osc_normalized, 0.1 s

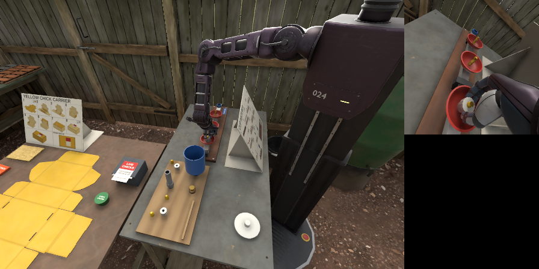R 134 -449 98, 14 2 -99, -98 -15 -14, 22, tips 11 21 104, 20 56 105, 5 55 104, -9 34 53, -17 33 48. Base. Camera 685 55 758, -54 -54 -65, -69 72 -3

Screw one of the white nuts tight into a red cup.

[0.000, 0.004, -0.002, -0.004, -0.007, -0.341, 0.84, 0.005, 0.011, -0.006, 0.000, 0.000, 0.000, 0.000, 0.000, 0.000, 0.000, 0.000, 0.000, 0.000, 0.000, 0.000, 0.000, 0.000, 0.000]
